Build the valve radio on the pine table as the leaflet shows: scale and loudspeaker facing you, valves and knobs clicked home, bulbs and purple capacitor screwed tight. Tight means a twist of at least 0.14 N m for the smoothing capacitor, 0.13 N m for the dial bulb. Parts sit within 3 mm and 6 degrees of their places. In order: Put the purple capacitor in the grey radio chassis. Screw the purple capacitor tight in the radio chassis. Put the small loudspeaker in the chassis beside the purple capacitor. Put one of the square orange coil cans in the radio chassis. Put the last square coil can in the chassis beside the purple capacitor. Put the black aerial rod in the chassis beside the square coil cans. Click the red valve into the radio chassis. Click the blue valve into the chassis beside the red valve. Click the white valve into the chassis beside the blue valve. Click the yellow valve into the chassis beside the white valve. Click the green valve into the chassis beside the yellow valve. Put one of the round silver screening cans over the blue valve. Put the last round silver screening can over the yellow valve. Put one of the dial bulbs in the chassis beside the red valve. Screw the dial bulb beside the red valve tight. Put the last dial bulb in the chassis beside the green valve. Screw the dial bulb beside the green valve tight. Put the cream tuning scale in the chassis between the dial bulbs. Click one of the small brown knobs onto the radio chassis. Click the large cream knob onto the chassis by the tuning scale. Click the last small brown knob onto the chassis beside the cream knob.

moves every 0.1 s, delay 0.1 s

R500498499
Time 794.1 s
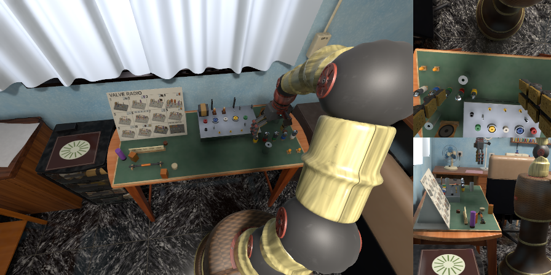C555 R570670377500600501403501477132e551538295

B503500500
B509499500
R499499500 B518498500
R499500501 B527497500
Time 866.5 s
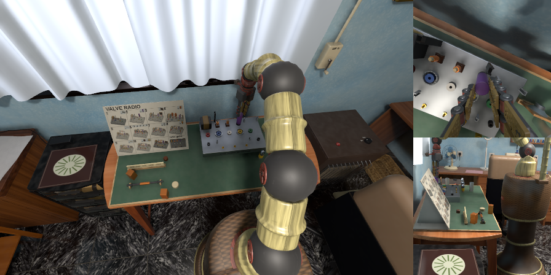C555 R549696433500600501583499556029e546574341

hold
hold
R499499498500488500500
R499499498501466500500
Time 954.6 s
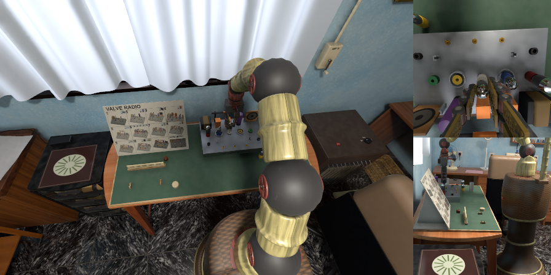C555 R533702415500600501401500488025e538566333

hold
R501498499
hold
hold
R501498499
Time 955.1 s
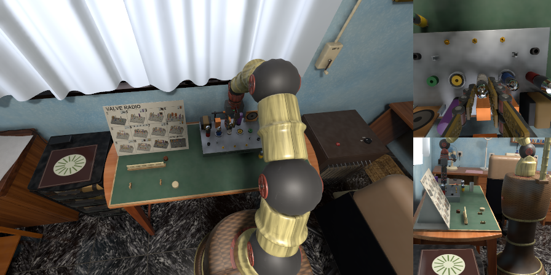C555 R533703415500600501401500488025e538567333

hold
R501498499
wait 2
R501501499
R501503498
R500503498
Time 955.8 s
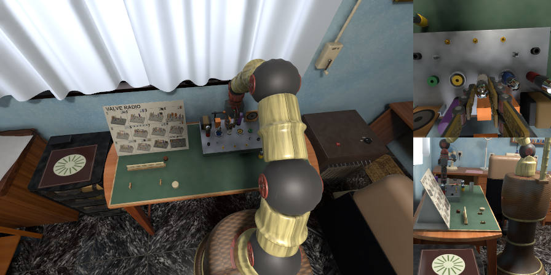C555 R534703416500600501401500488025e538567333

R500502499
R500504499
R501507499
R501509499
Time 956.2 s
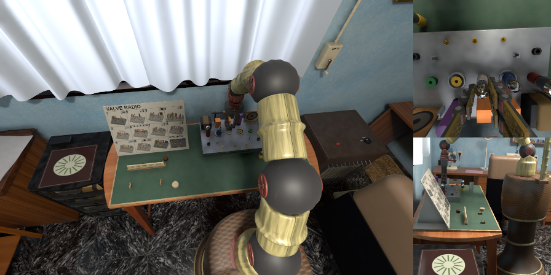C555 R534704416500600501401500488025e538568334

R501510499
R501512499
R501514499
R501513498
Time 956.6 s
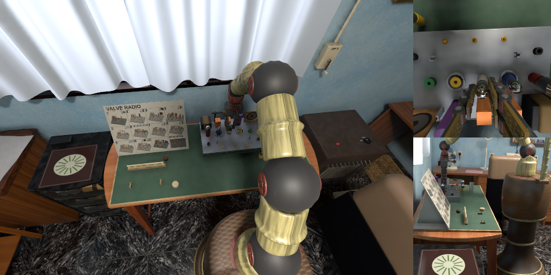C555 R534706417500600501401500488025e538569337

hold
hold
R501506499
R501501499
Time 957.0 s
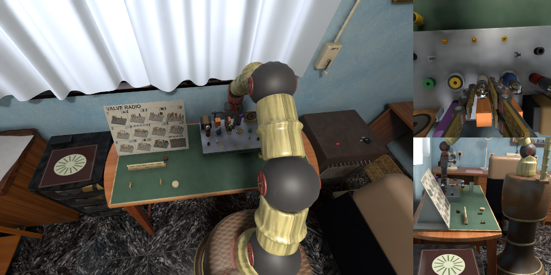C555 R534707417500600501401500488025e538570337

R501499498
R501497498
hold
hold
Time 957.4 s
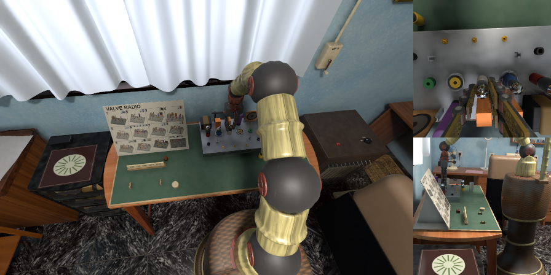C555 R534707415500600501401500488025e538569335

R501497499500500500510
hold
hold
hold
hold
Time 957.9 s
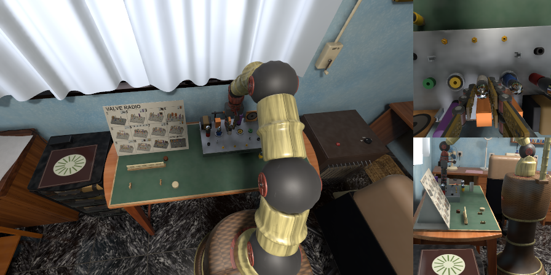C555 R534707415500600501401500488025e538569335

hold
hold
hold
hold
hold
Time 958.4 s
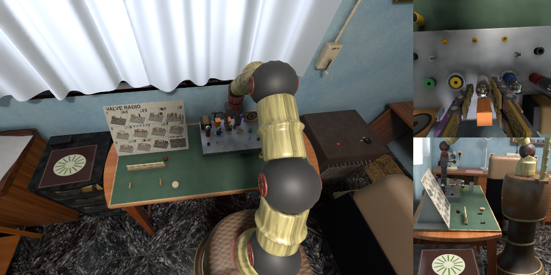C555 R534706415500600501401500488035e538569335

hold
R500484498
R501471498
R505465496
R510473491500500500512
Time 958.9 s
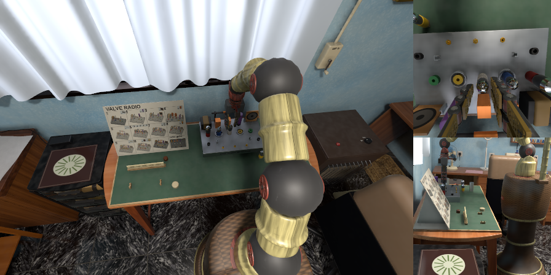C555 R534699415500600501401500488035e539566332

R518482486
R526490480
R535497472
R540502468
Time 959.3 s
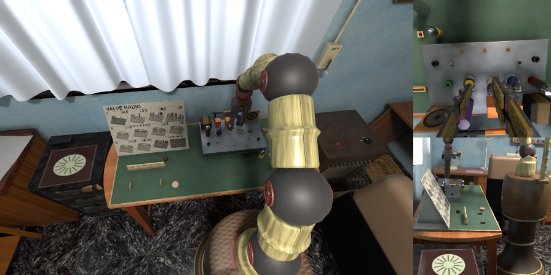C555 R542693409500600501401500488044e542559326

R542506465
R542507466
R541509467
R540511467
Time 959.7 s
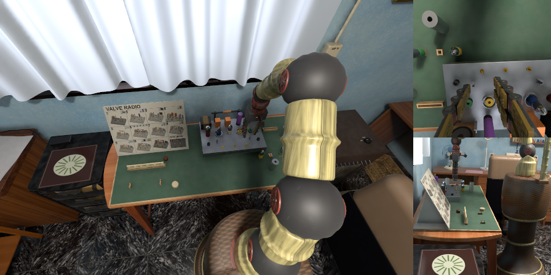C555 R559696396499600501401500488047e549555319

R538513469
R535515471
R527517477
R519518483
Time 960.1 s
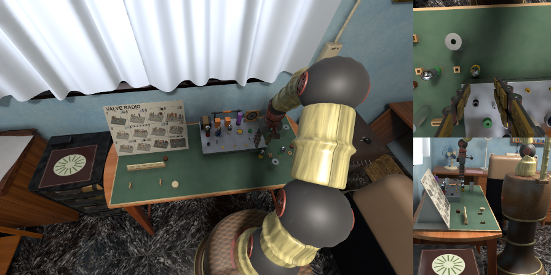C555 R574702384499600501401500488047e557555316

R510516490
R503513495
R500507498
hold
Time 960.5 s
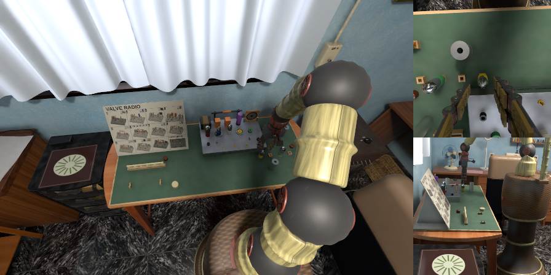C555 R578709381500600501401500488047e560558317

hold
hold
hold
hold
R498498499
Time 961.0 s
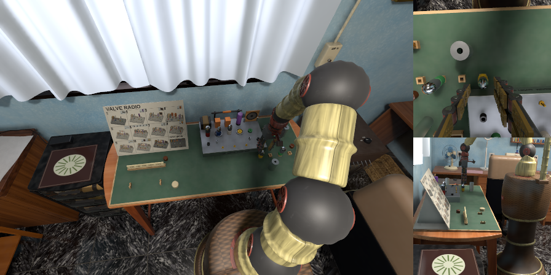C555 R578710381500600501401500488047e560558318

hold
hold
hold
R499505499
R499512499
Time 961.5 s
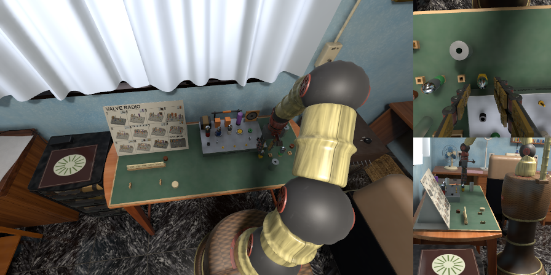C555 R578710381500600501401500488047e560558318

R498520499
R499521500
R499518499
R500511499
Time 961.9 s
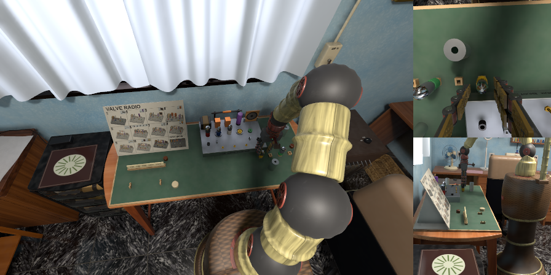C555 R578717381500600500401500488047e561563322

R499504498
R499500498
hold
R500499499500500500468
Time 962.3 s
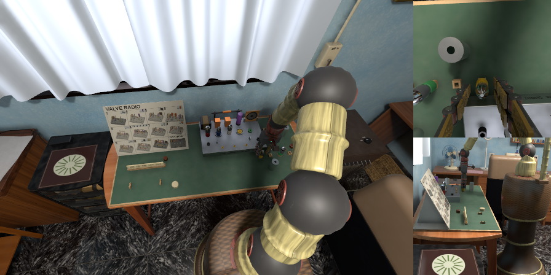C555 R578721381500600501401500488047e562565323

hold
hold
hold
hold
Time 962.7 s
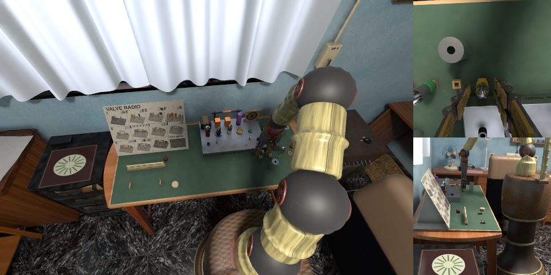C555 R578721381500600501401500488047e562565323

R499498499
hold
hold
hold
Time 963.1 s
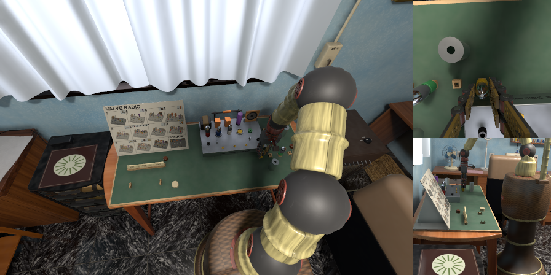C555 R578721381500600501401500488024e562565323

hold
hold
hold
R499490499
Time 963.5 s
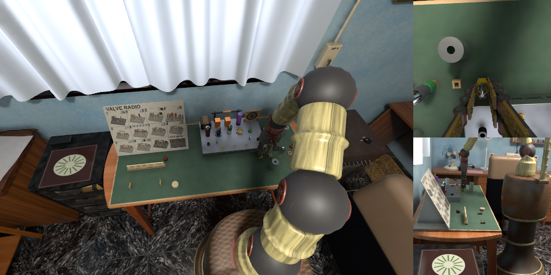C555 R578721381500600501401500488023e562565323

R499481499
R495472501
R490469503
R482469510
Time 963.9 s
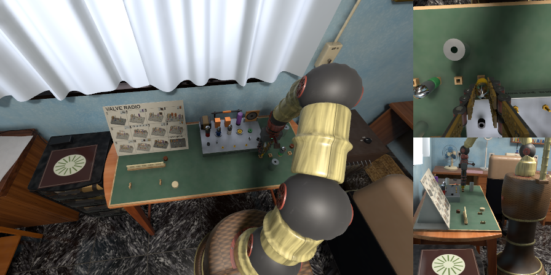C555 R577713381500600501401500488023e560561320

R476473516
R470478526
R467481535
R467484543
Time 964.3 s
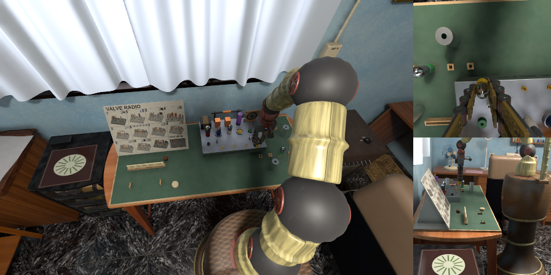C555 R567703390501600501401501488023e555557319

R469487545
R472492545
R475497543
R481504534
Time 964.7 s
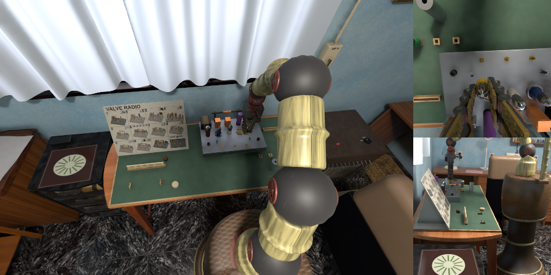C555 R555699408500600500401500488023e549561327

R487509525
R493512512
R497511504
R500506499
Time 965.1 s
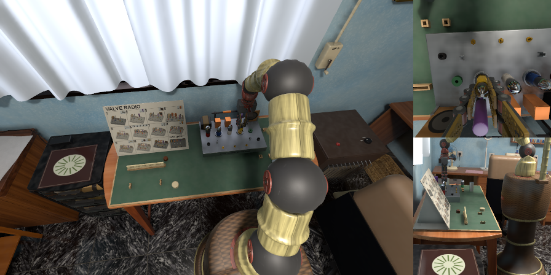C555 R550704417500600500401500488023e546568334

hold
hold
hold
R500501499
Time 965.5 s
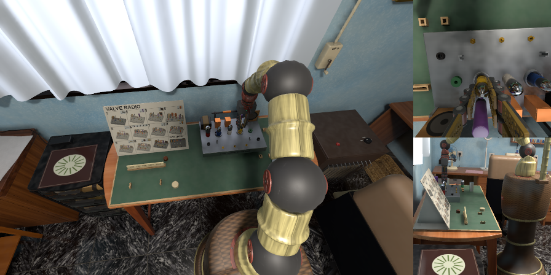C555 R550705417500600501401500488023e546569335

R500503499
R500503499
R500503499
R500504499500500500500
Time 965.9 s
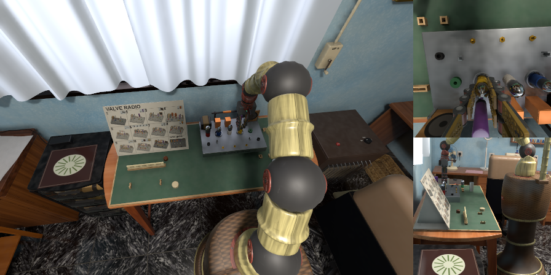C555 R550706417500600500401500488023e546570336

R499506499
R499508499
R500510499
R500512499
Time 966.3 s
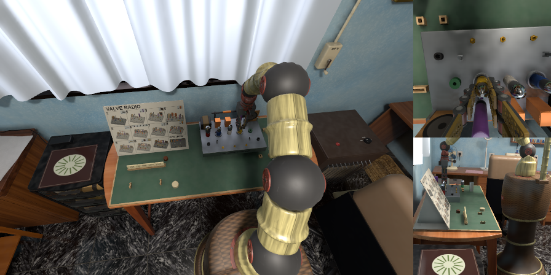C555 R550708418500600500401500488023e546571337

R500514499
R500514498
hold
hold
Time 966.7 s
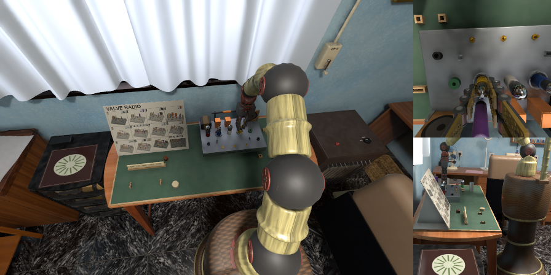C555 R550709419500600501401500488023e546572339

R500506498
R500501498
R500499498
R500497498
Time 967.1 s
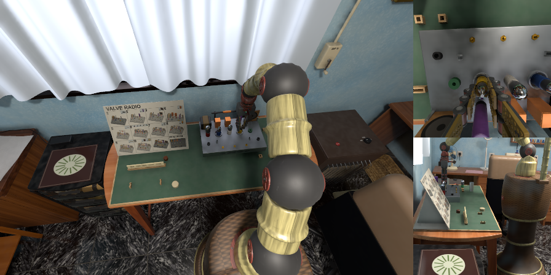C555 R550709418500600500401500488023e546572338

hold
hold
R500497498500500500510
hold
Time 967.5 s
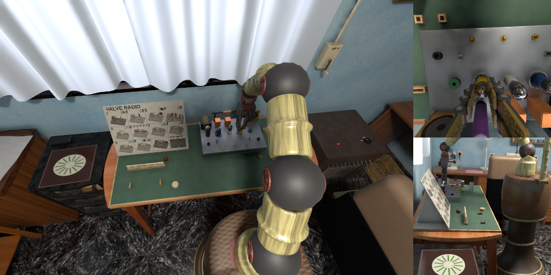C555 R550709417500600501401500488023e546571337

hold
hold
hold
hold
